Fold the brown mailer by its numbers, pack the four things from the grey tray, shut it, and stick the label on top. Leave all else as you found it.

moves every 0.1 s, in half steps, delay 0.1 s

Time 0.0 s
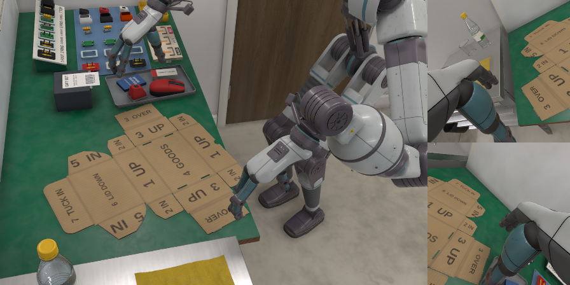C543 R455685529499600500416500446119t521486652i530630654m506630655e467674649 L537696416500600500585500553119t521514652i530370654m506370654e647708457

hold
R500492500e506510494 L500492500e507488496
R500474500e517518482 L499474498e515462489
R499456498499500503500e526512475 L499456498499500503500e522438485
R500444500e527502473 L500444500e522428485
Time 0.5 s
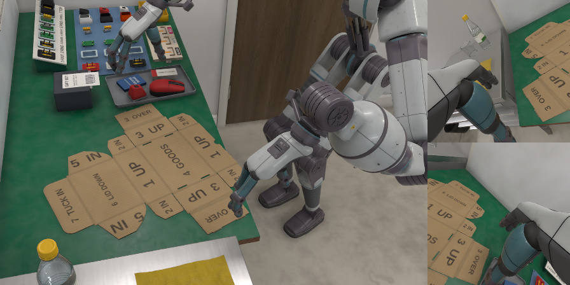C543 R454678528499600500416499446119t521486652i530630654m506630655e470676646 L536689416499600500585501553119t521513652i530370654m506370654e649700455

R502442499e529498470 L503442501e518426484
R500452500e526490477 L500450500e516434491
R500464500e528488483 L499460498e518438497
R500474500e533492486 L500474500e521442500
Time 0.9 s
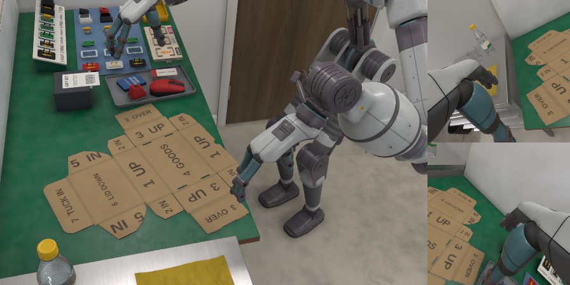C543 R454668529499600500416499446119t521486652i530630654m506630655e476674641 L536679416499600500585501553119t521513652i530370654m506370654e653685452

R500490500502500499500e538502488 L503490501501500497500e522450504
R502506499e528516489 L503506501e515474502
R502510499 L500508500e508494500
hold
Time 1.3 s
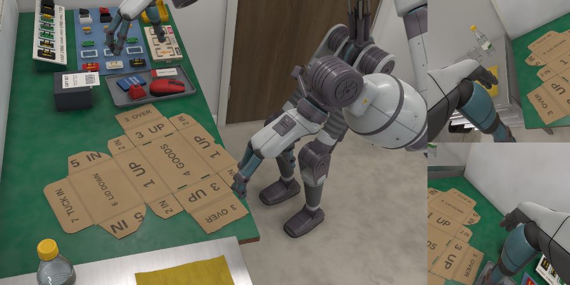C543 R455669529499600501416500446119t521486652i530630654m506630655e482676639 L537680416500600501585499553119t521513652i530370654m506370654e657679453

hold
hold
hold
B499503498
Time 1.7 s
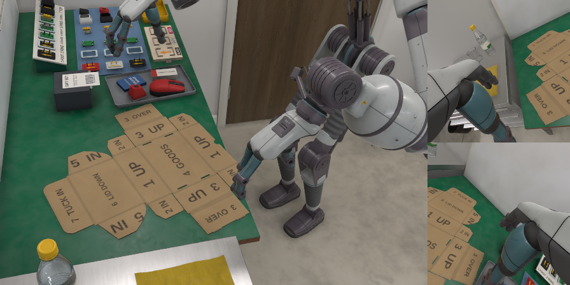C543 R455668529499600501416499446119t521486652i530630654m506630655e482676639 L537679416500600500585500553119t521514652i530370654m506370654e656679453

B498507496
B498511495
B497514493
R501498497 B496518491
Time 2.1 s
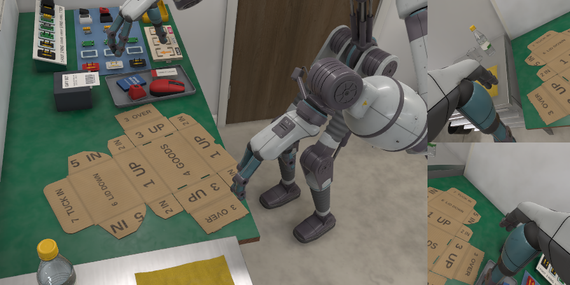C543 R457668528499600501415499448119t521486652i530630654m506630655e485676638 L537679414500600500586500552119t521513652i530370654m506370654e657679449

B495521489
B494524488
B494527487
B493530485
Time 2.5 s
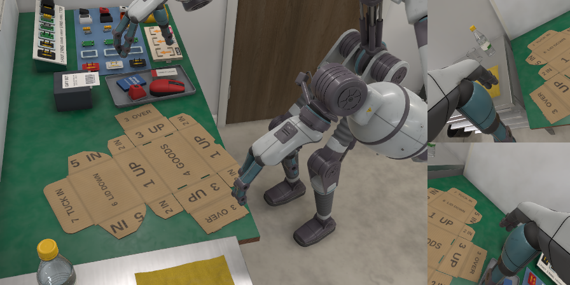C543 R462668527499600500413499450119t521486652i530630654m506630655e494676636 L538679410500600500587500549119t521514652i530370654m506370654e659679440

B493532484
B492534483
L500500500 B492535482
B492537481
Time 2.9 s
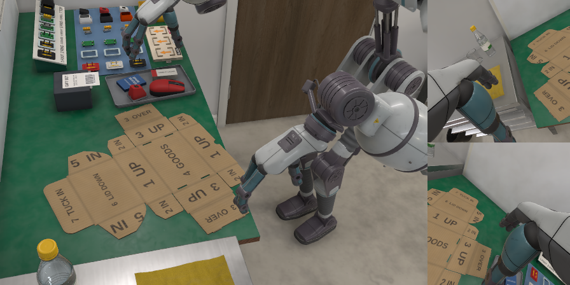C543 R470668524499600501410499456119t521486652i530630654m506630655e507676632 L539679403500600500590500544119t521513652i530370654m506370654e662679428

B492538480
B492539480
B491539480
B491539481
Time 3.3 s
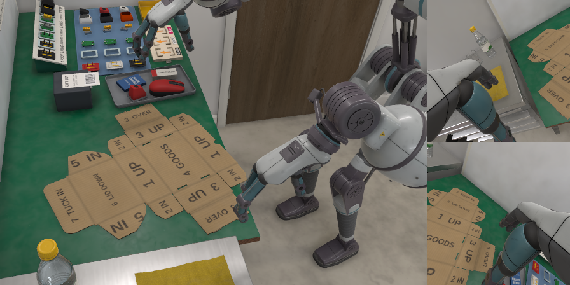C543 R476668521499600501408499460119t521486652i530630654m506630655e521676626 L539679397500600500592500539119t521514652i530370654m506370654e663679414

B491538481
B492537481
B492536481
B492535482
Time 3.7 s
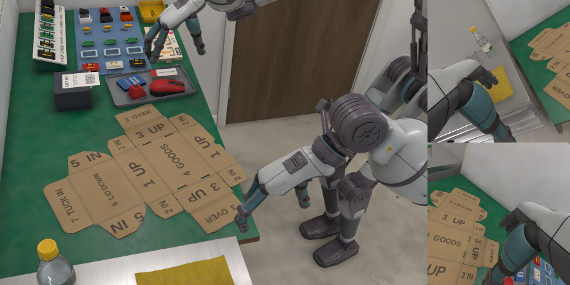C543 R485668518499600501406499466119t521486652i530630654m506630655e534676620 L539679389500600500594500533119t521513652i530370654m506370654e664679400

B493533483
B493531485
B494528486
B494525487
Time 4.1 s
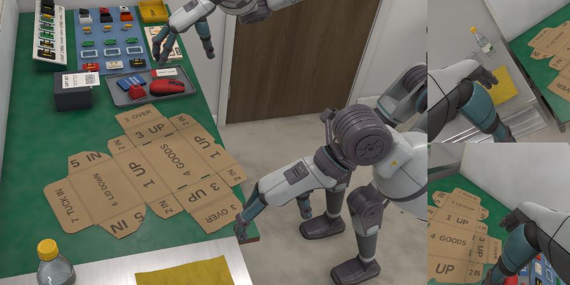C543 R490668515499600501405499470119t521486652i530630654m506630655e545676614 L539679384500600500596500529119t521514652i530370654m506370654e664679388

B495522488
B495519490
B496516492
B497513494
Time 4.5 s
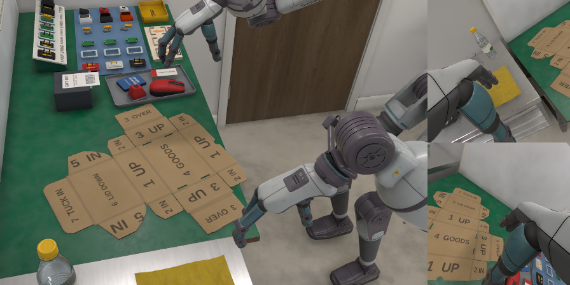C543 R494668513499600501404499473119t521486652i530630654m506630655e552676610 L539679381500600500597500526119t521514652i530370654m506370654e664679381

B498509496
B499505498
hold
hold
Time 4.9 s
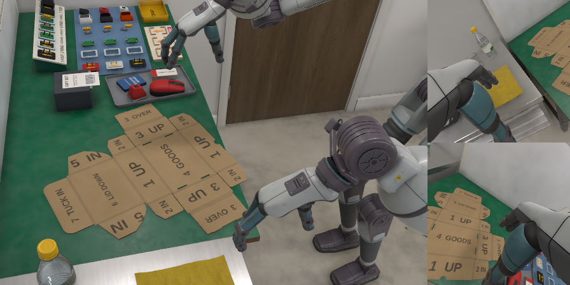C543 R495668512499600501403499474119t521486652i530630654m506630655e554676609 L539679380500600500597500525119t521514652i530370654m506370654e664679378

hold
hold
hold
hold
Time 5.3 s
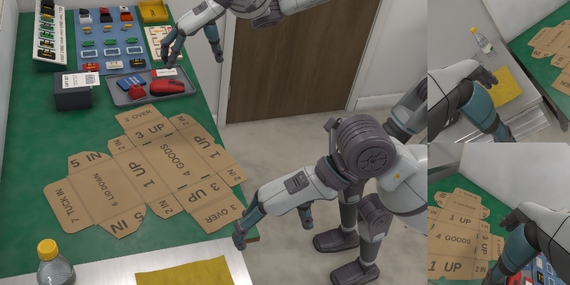C543 R495668512499600501403499474119t521486652i530630654m506630655e554676609 L539679380500600500597500525119t521513652i530370654m506370654e664679379

Lt500503499i500496498m500499499
Lt499512495i500484492m500491495
Lt500522487i500478486m500483489
Lt500525483i500476481m500475482
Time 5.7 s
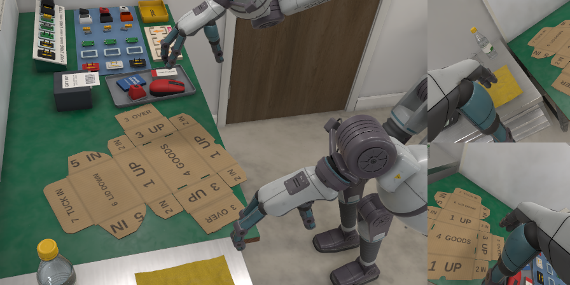C543 R495668512499600501403499474119t521486652i530630654m506630655e554676609 L539679380500600500597500525119t521525647i530357647m506362649e664679379

Lt501519483i500484484m500482485
Lm500491491
Lt499504495i500496496m500494494
Lt499502498m500495496
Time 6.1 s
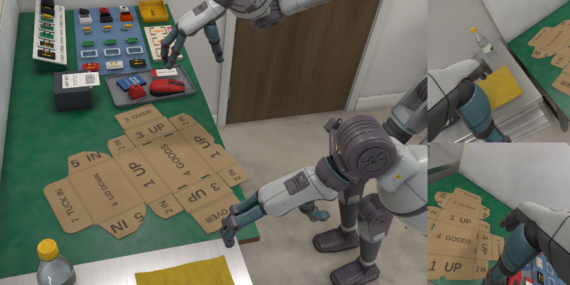C543 R495668512499600501403499474119t521486652i530630654m506630655e554676609 L539679380500600500597500525119t522544631i530341631m506344634e664679379

hold
Rt500497499i500504498m500501499
Rt500488495i500514493m500509495
Rt501479488i500521487m500519487
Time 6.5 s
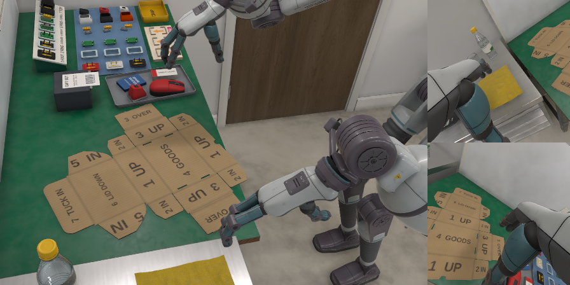C543 R495668512499600501403499474119t521479649i530638650m506635651e554676609 L539679380500600500597500525119t521545630i530340631m506340631e664679379

Rt499475483i500523483m500521484
Rt501481485i500518484m500520484
Rt500489489i500511489m500513489
Rt499495494m500508493
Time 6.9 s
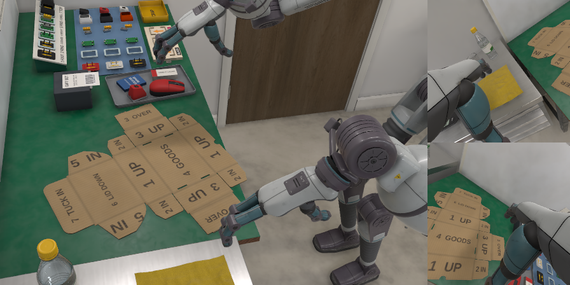C543 R495668512499600501403499474119t522457633i530658633m506657634e554676609 L539679380500600500597500525119t521545630i530340631m506340631e664679379

Rm500503497
R498502501t500501500i500497502m500499501 L499502503t500499501i500502502m500501501
R481516506500494500500t501505504i500493506m500494506 L490510530500494500500t500495504i500505505m500505505
R460536514500488500500t501508508i500490509m500491509 L478522565500488500500t501492508i500508508m500508508
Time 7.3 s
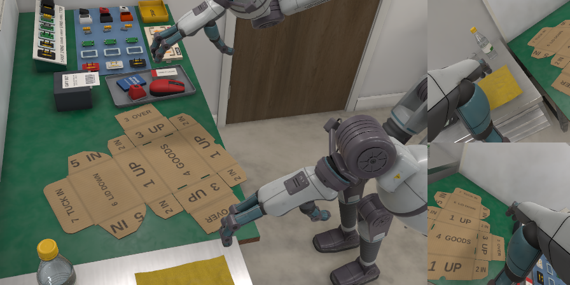C543 R492670513499600501404500471119t521458633i530655635m506657635e554676610 L538680384500600501596500528119t521542632i530343634m506342634e663680379

R448548520500486500500t500511510i500489510m500489510 L471530589500486500500t501489509i500510509m500510509
R444548522498486501500t500511508i500489509m500489509 L470532593498486501500t501489508i500511509m500511509
R445546519498486501500t500511507i500489508m500489508 L471532590498486501500t500489508i500512509m500511509
R447548518498486501500t500508505i500489508m500489508 L473532588500484500500i500512508m500511508
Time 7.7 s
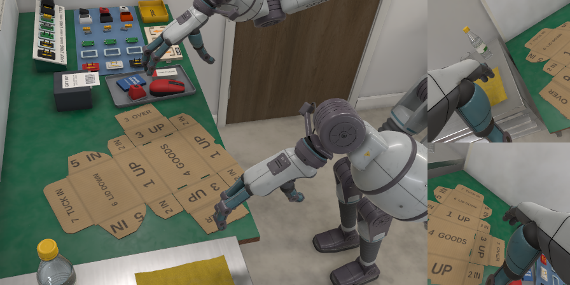C543 R482679517500600501407500462119t522470642i530643645m506645646e557677615 L532686401500600500593500537119t522530642i530355644m506354645e655687387

R446548517498484501500t500505503i500489507m500489507 L470530587500484500500t500495503i500512507m500511507
R445550519498484501500t500503501i500488506m500489506 L471532589500486500500t500497502i500511507m500511507
R445548519498486501500t500502501i500489505m500489504 L471532590500486500500t500497501i500511505m500511505
R445548519498486501500t500505503i500489503m500489502 L471532590500486500500t500496503i500511504m500512503
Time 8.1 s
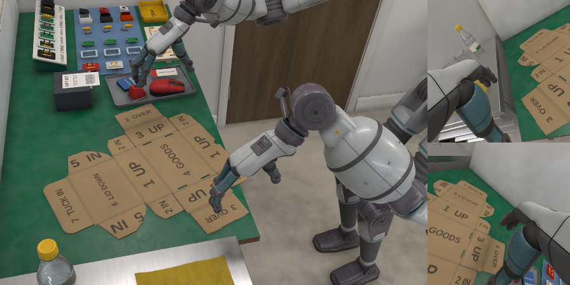C543 R470690521500600501412501452119t522477646i530630653m506631654e558677617 L526693420500600500588500548119t522524646i530369653m506368654e644695398

R445546519498484501500t500507505i500490502m500489501 L471532589500486500500t500493504i500510502m500512501
R447546518498486501500t500509505i500491500m500489500 L474532585499486498500t500491505i500508501m500511500
R464532513499490503500t500510504i500492499m500489500 L482520558500490500500t500489504i500508500m500510500
Rt500511503i500491500m500489500 L493506523t500489503i500509500m500510500
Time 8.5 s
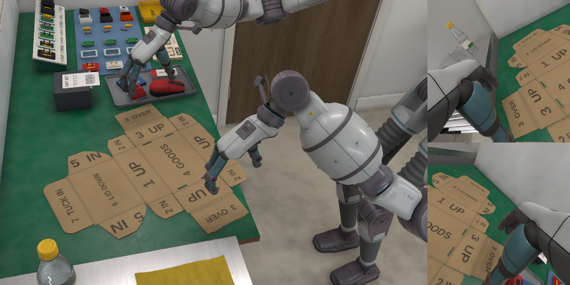C543 R460699524501600500418501443111t521486652i530617655m506617654e558677617 L521699438500600500582500557112t522515652i530382655m506382654e634701410

Rt500511502i500490500m500489500 L501500502500500500500t500489502i500510500m500511500
Rt500510501i500495500m500495500 Lt500490501i500510500m500511500
Rt500509500i500496500m500495500 Lt500490500i500511500m500511500
R498502501t500509500i500497500 Lt500490500i500511500m500511500
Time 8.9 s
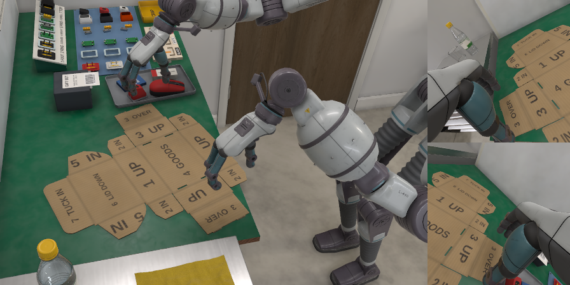C543 R460699524500600500418500443087t522500653i530608655m506606655e558677617 L521699438500600500582500557082t522499653i530396655m506398654e634701411

R496502501t500510500m500498500 Lt500490500i500510500m500505500
R498502501t500501500i500499500m500499500 L498502501t500489500i500504500m500505500
Rt500510501i500492500m500496500 Lt500489500i500503500
R500500500t500501500i500499500m500499500 L500500500t500489500
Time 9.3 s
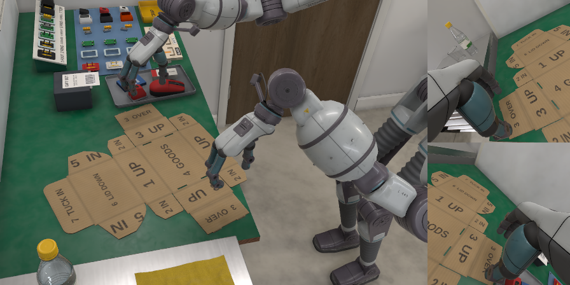C543 R460699524500600500418500443074t522509654i530602655m506603655e558677617 L521699438500600500582500557062t522486653i530403655m506404654e634701411

Rt500502500m500501500 Lt500496500i500505500m500503500
Rt500500499 Lt500501500i500501500m499500500
Rt500499500i500501500m500501500 Lt500499500m500499500
Rt500511500i500492500m500496500 Lt500497500i500498500e498518528
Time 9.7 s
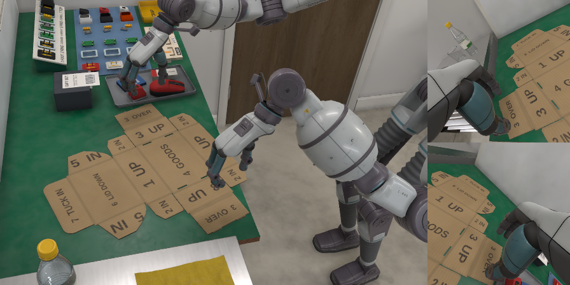C543 R460699525500600500418500443075t522509654i530604655m506605655e558677617 L521699438500600500582500557058t522483653i530405655m506404654e634701411

Rt499500500i500501500m500501500 Lt500496500e498534555
Rt500501500m500501500 Le497538564
Le495534564
Le495532566
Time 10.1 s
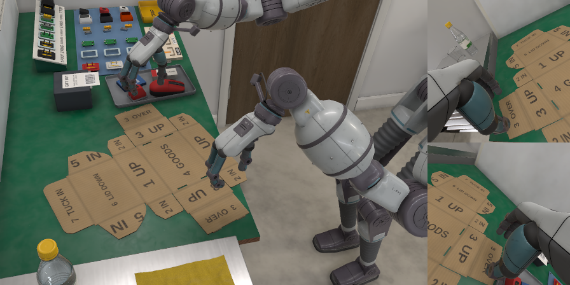C543 R460699525500600500418500443073t521512654i530605655m506605655e558677617 L521699438500600501582500557056t522480654i530404655m506404655e634708423

Le493528567
Le495522552
L501502502
hold
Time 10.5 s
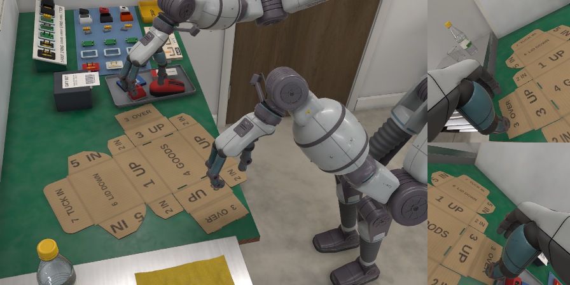C543 R460699525500600500418500443073t521512654i530605655m506605655e558677617 L521699438500600500582500557056t522480654i530404655m506404655e633713434

hold
hold
hold
R481510493495498485500 L476512489505500494500
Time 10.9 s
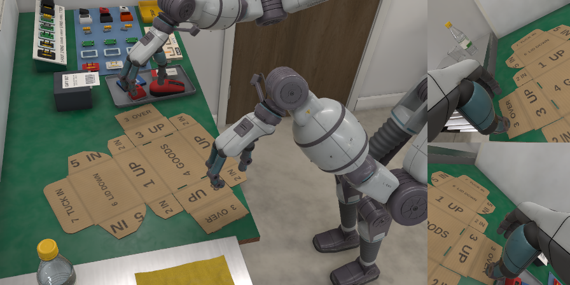C543 R460699525500600500418500443073t521512654i530605655m506605655e558677617 L521699438500600500582500557056t522480654i530404655m506404655e633713434

R462518485492496469500 L454526479507500489500
R451522477491496463500 L442532474509500487500
R453524477489496466500 L442534474509500487500
R456520480489496466500 L444530475509500487500
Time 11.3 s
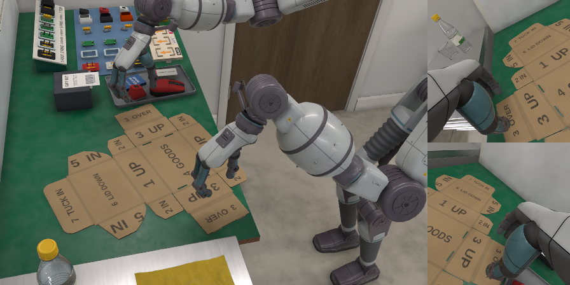C543 R451704520528596492422518439073t522512654i530605655m506605655e549672603 L508706433511599507582487556056t522480654i530404655m506404655e623709434

R457520482490496468500 L451530477509500489500
R461526483491496471500 L464534484506500494500
R466536485493498477500 L476538489503500497500
R471542488494498481500 L483540493501500497500
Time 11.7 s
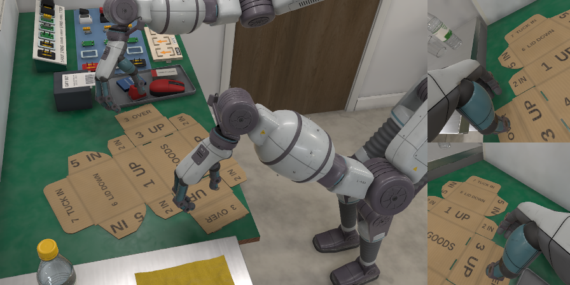C543 R444710516548587487429529436073t522512654i530605655m506605655e540661584 L501714430517598511581480555056t522480654i530404655m506404655e617705435

R486556496498498488500 L492542496
R500570500 L500548500
R506568506 L504544501
R509546510501502502500 L503532501
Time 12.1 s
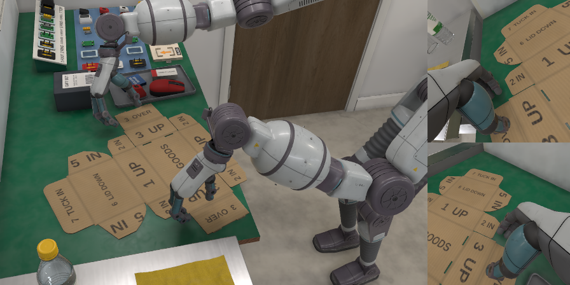C543 R444723516551585487431532435073t522512654i530605655m506605655e539657575 L501723429517598511581479555056t522480654i530404655m506404655e619707436

R524520518501504502500 L503526501
R546508528500508500500e540572588 L506526505
R561506534500512500500e548576602 L514514510500502500500
R565506534499512498500e552568595 L522506516502504499500
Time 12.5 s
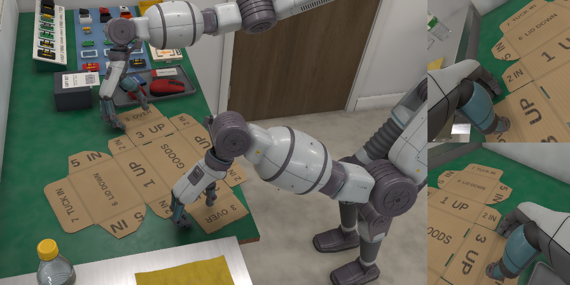C543 R452724520549586484427530439073t522512654i530605655m506604654e546670590 L502726430516598511581480555056t522480654i529404655m506404655e622709437

R566506532499514496500m499501501 L528506515501510497500
R566506530501514496500 L530506508501518497500
R566506530501514496500 L531506507501522497500
R566506530501514496500m499501501 L530506508501524497500
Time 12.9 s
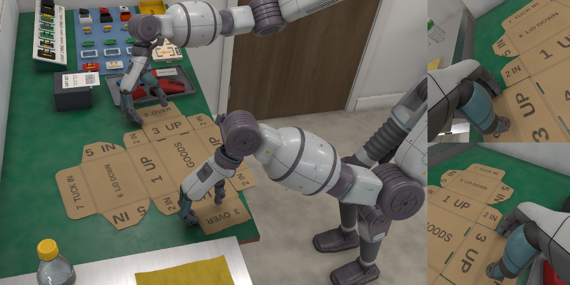C543 R465724526547586479421530446073t522512654i530605655m506605654e558682608 L508726432517598509587481546056t522480654i530404655m506404655e628711435

R568506529501514496500 L526506511501524496500
R567508527501514496500 L524506511501522496500i501501500
R566508526501516496500 L524506511501522496500
R566508526501514496500 L524506511501520497500
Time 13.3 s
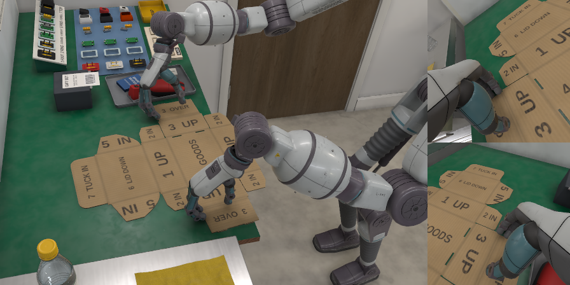C543 R480724532543586473415529457073t522512654i530605655m506605655e570688621 L514726434519598505594481529056t522480654i530404655m506404655e633712431

R564508524501512496500 L522506510501512497500
R561508521500512494500 L521506508i500501500
R551508518 L523506507
R540508513 L521506506
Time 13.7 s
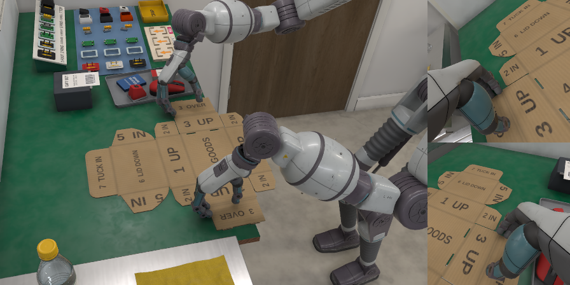C543 R491724536542586470412529462073t522512654i530605655m506605654e579691631 L518726436519598505595481526056t522480653i530404655m506404655e637713431

R523508506 L513506502
R511508501m499501500
Li499501500
hold
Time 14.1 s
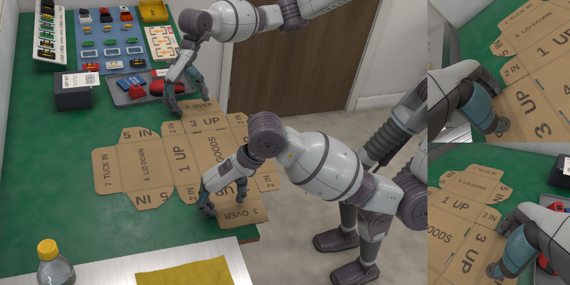C543 R493724537542585470412530462074t522511654i530605655m506605654e581691633 L520727436519598505595481526056t522480653i530404655m506404655e638713430

R502506499 L500502500
R495504497 L485482498
R486500496m499500501 L473458500
R477494494 L482438524499500503500
R475488493m499501501 L504438555497500505500i500499500
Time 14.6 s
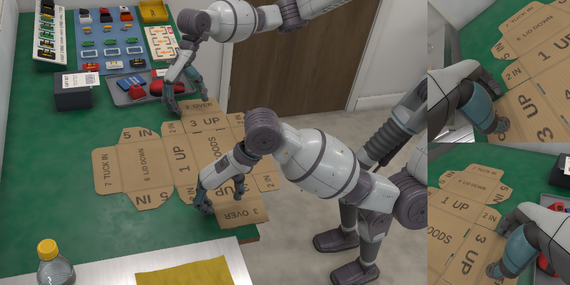C543 R491723536543585470413531462073t522511654i530605655m505605655e579691631 L516719438519598505595481526055t522480653i529405655m506404655e632711431

R479474494m500501500 L514466586496500508500
R482466495498500501500m501500500 L513498605497500511500
R483474499494502500500 L511514612497500511500
R484486501489504499500 L508510608497500511500e513514523
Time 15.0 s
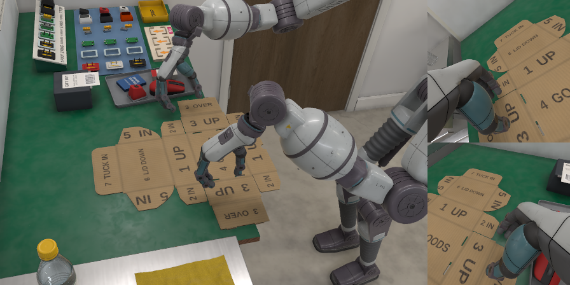C543 R487718535544585469413531462074t522511654i530605655m505606655e575689629 L519715456512599503596488526056t522480653i529404655m506404655e634716440

R485496505487506500500 L508506606497500511500e508504504
R489502504485506500500 L511508603497500511500e506506513
R492504502485506500500 L509520598497502511500e505502503
R493506504487506500500 L508538581499502509500e513504500
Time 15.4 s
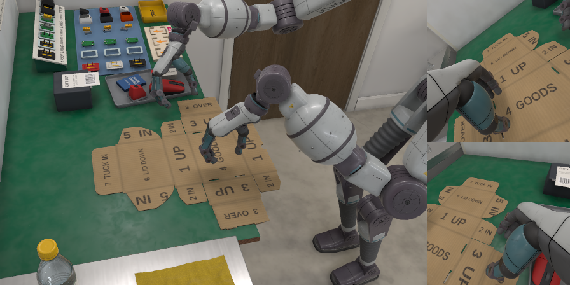C543 R484717535542581460412527462074t522511654i530605655m506606655e577691629 L520717479503600500596497527056t522480653i529404655m506404655e635716441

R493506504487506498500 L505554544500500506500e526510504
R493508504487506498500 L504560513500500506500e540514500
R494506502487504498500 L506542498495500518500
R496506499486502496500 L511518501492500530500
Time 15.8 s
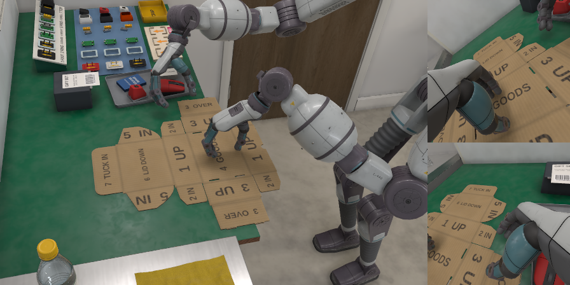C543 R482718536541576450410525463074t522511654i530605655m506606655e580693629 L521727487497600499596503526056t522480653i529404655m506404655e642719441

R497506499486500494500 L513512502490500536500
R497508497486500494500 L511514503490500536500
R496508495487500493500 L511514501488502535500t500499500
R496510493487498493500 L509514501489502533500i501501500
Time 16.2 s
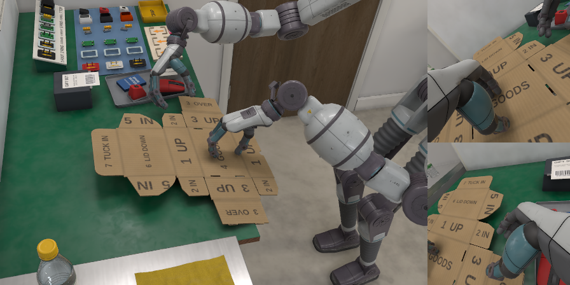C543 R482719535544569442411524461074t522511654i530605655m506606655e582696626 L523727487471595492592530526056t521480653i529404655m506404655e657721439

R502512480480500489500 L504514499494500521500
R510518465474502485500
R513518454477502486500 L495512497499500503500
R513512448482502491500 L495512497498500501500t499501500
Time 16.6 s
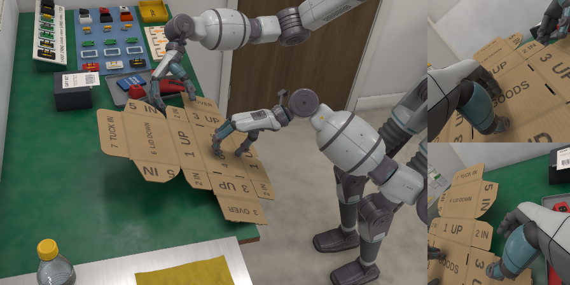C543 R484721528550553432413525457074t522511654i530605655m506606655e584701620 L524727488459591489587542524055t521480653i530404654m506404655e662722439

R516510443490500495500e504516474
R515508441497500497500 Li501502500
R515504439499500498500
R515504441501500502500 L495512497499500498500
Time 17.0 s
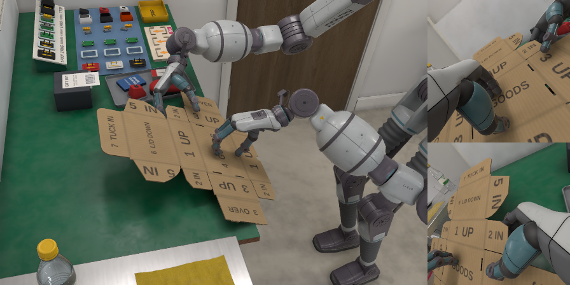C543 R487722516551549429414526456074t522511654i530605655m506606655e584704614 L524727488459591489587542524055t521480653i530404654m506404655e662722439

R519506459498506513500 L492512496502500487500e477494494
R523506480493514525500 L487512493506500477500e456492495
R527506492491518532500 L486510494506500471500t500501500e450492501
R531506491491518532500i500498500 L488512495507500469500i500500501e446492508
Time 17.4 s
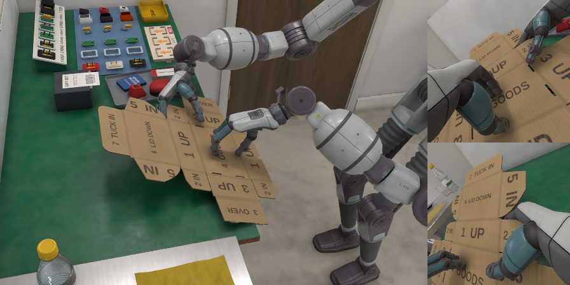C543 R491723509537553424408511463075t522511654i529607654m506606655e594709614 L523727487471596492592530525055t520481653i530407654m506404654e655721439

R530506489491514532500i501497500 L484512495507500469500t501498500i500498501
R531512491490510530500 L484514496507500469500i500496501
R527518492488508529500i501496500 L482514497509500468500t501498500i500495501
R522524495489504531500 L482516497509500468500i500493501
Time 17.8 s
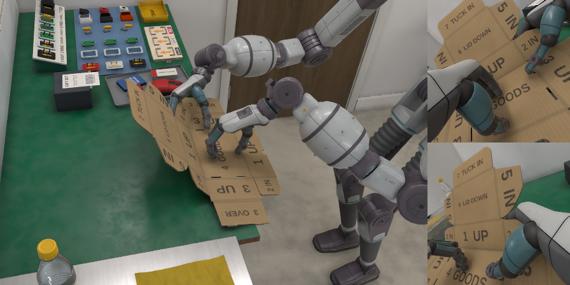C543 R496724508520554418405490471075t522511654i529607654m506606655e610716615 L521727487489599497596511526054t520481653i530409654m506404654e643719441

R516528497489500531500i502496501 L481516500507500469500i500492501e441484512
R510528499490500528500 L483516499508500470500t502497500i501491501e441478497
R506524498495500518500 L489516499504500480500i501489502e462484493
Rt493498499 Lt501500500i502488502
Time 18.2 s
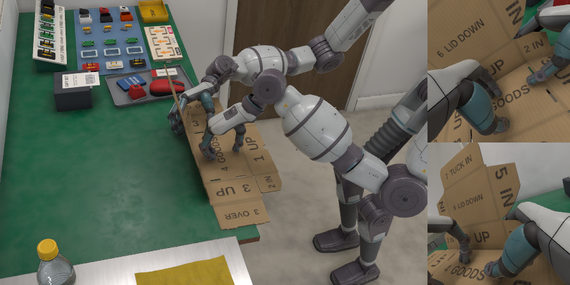C543 R498727508508550414409469474071t529514654i531605655m506606655e617719612 L519727487509600503596491527051t521480653i529411654m506406654e632715442

Rt490496499 Lt500501500i502486502
Rt488495499i499498500 Li502485502
Rt486494499 Li502484502m499498501
Rt484493499 L499514498501500496500i502482502
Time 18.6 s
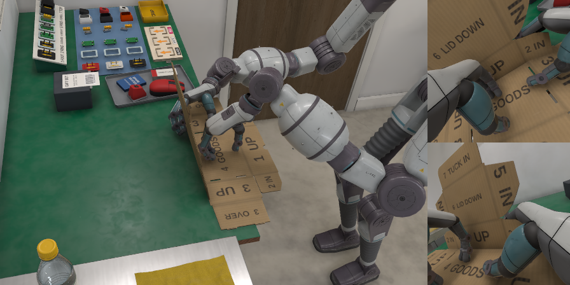C543 R498728508508550414409469473070t529515653i531605655m506606655e617719612 L519727487509600503596491527052t522480653i529410654m506405654e632715442

Rt483493499i499498500 L512488492504494507500i502482501m499498501
Rt482492499 L529462485506486519500i502482501
Rt480492499 L546454486504482526500i500500499
Rt478493498 L559466494502480527500i499509499m501501499
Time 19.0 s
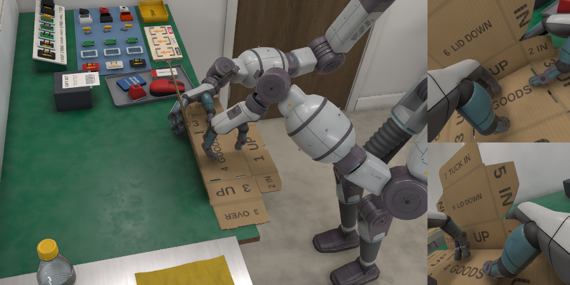C543 R498727508509550414408470473072t529513653i529604655m506606655e617719613 L525721485496600506594502535062t522480653i531393655m505403655e642718440

Rt477493498i500499500 L565484501499478525500i499511499e585522503
Rt476492498 L566492505499478525500i499507500e590520506
Rt475492497 L566494505499478525500e593518511
Rt474492497i501500500 L566496505498476526500e593516517
